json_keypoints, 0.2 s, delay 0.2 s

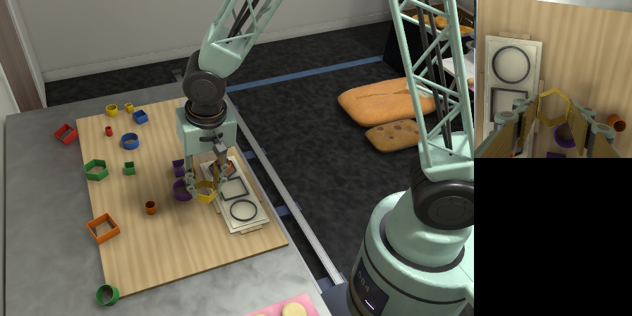R 477 -303 107, 2 -8 -100, 100 -2 2, 49. Base. Camera 683 443 925, -27 -68 -68, -93 35 1
{"arm": {"points": [474.5, -293.7, 226.6, 442.3, -302.4, 106.4, 510.8, -303.9, 107.7]}, "base": [0.0, 0.0, 0.000]}

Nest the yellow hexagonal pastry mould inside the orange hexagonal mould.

{"arm": {"points": [416.4, -383.0, 226.1, 385.4, -386.0, 106.0, 448.5, -386.2, 106.3]}, "base": [0.0, 0.1, 0.000]}
